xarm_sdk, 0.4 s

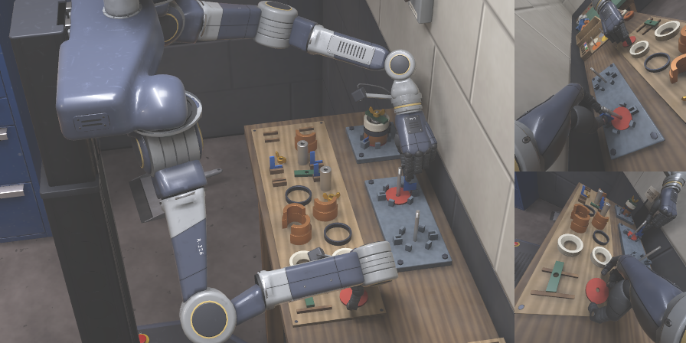R 403 -244 17, -14 5 -99, 31 95 0, 42, tips 15 8 118, 15 86 119, 6 44 74, -10 40 66, -21 39 60. L 586 19 71, 2 -6 -100, -4 100 -6, 0, tips 15 -41 124, 16 -55 125, 6 -44 67, -10 -41 60, -21 -40 54. Base. Camera 112 -1357 1299, 8 76 -64, 99 -14 -5
right.set_servo_cartesian([402.9, -244.1, 17.4, 179.8, -8.5, 161.7])
right.set_gripper_position(372)
right.move_thumb(14.8, 7.9, 117.9)
right.move_index(14.8, 86.1, 119.2)
right.move_middle(6.4, 43.7, 74.4)
right.move_ring(-10.0, 40.0, 66.1)
right.move_little(-21.4, 39.1, 59.6)
left.set_servo_cartesian([586.4, 18.9, 70.6, -176.7, 1.0, -177.7])
left.set_gripper_position(0)
left.move_thumb(15.1, -40.6, 124.2)
left.move_index(16.3, -54.5, 125.4)
left.move_middle(6.5, -43.9, 66.8)
left.move_ring(-10.3, -41.0, 60.0)
left.move_little(-21.4, -40.4, 54.3)
base.move(0.0, 0.0, 0.0)

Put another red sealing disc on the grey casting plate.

right.set_servo_cartesian([403.2, -244.4, 3.2, 179.9, -8.4, 161.7])
right.set_gripper_position(320)
right.move_thumb(14.9, 12.8, 116.8)
right.move_index(14.8, 81.8, 118.5)
right.move_middle(6.4, 43.7, 72.4)
right.move_ring(-10.0, 40.0, 64.1)
right.move_little(-21.4, 39.1, 57.6)
left.set_servo_cartesian([586.7, 19.2, 61.3, -176.6, 1.0, -177.7])
left.move_thumb(15.9, -46.7, 122.4)
left.move_index(17.2, -48.7, 123.4)
left.move_middle(6.4, -43.8, 67.1)
left.move_ring(-10.5, -41.3, 59.7)
left.move_little(-20.6, -40.3, 54.7)
base.move(0.0, -0.1, 0.0)
